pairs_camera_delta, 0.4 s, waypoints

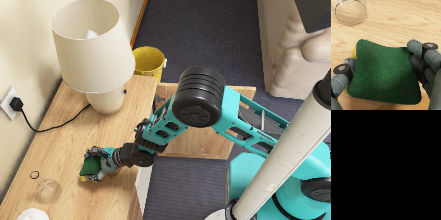R -248 185 916, -82 29 49, -3 -88 47, 61, tips 0 -41 122, 19 30 123, 0 35 123, -19 38 123. Camera 1716, 0 -59 -81

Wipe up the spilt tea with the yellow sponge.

position x=+59 y=+45 z=-12 rotation rx=+0.0 ry=+2.4 rz=+3.3 grip=-13 thumb thumb_x=+0 thumb_y=+2 thumb_z=+0 index index_x=+0 index_y=+1 index_z=+0 middle middle_x=+0 middle_y=-3 middle_z=+0 ring ring_x=+0 ring_y=-5 ring_z=+0
